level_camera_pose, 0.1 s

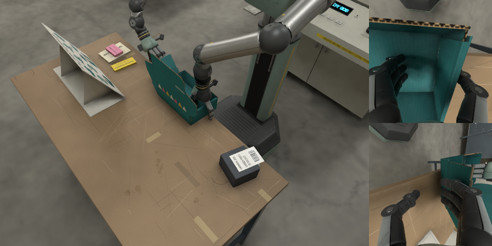R -122 990 1144, 46 71 -53, 45 -70 -55, 44, tips 0 -32 145, 23 30 146, 0 30 146, -23 30 146. L 87 1029 876, 4 100 -5, 63 -7 -77, 100, tips 0 60 145, 23 -58 146, 0 -58 146, -23 -58 147. Base. Camera 1053, 1 79 61, 100 -1 0
R469748536546571447545430445044t500500500i500500500m500500500r500500500 L522757469504600495563493423100t500500500i500500500m500500500r500500500 B500500500

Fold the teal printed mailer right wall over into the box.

R474744530552561440539421453044m500499500 L522759469506600493563490423101t500501500i500498500m500500501r500498500
